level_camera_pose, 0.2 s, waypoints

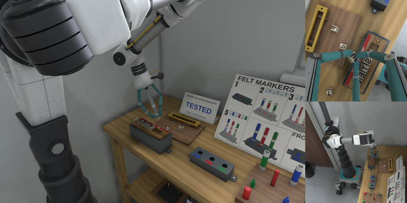R -3 446 708, 29 95 -10, -73 15 -67, 11, tips 0 -16 199, 4 2 196, -13 8 200. Camera 568, -2 47 88, 100 5 0
R499612427529595490427515433011t500500500i500500500m500500500

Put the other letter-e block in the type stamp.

R498611418535592481456498410000t500510497i501500500m511486495
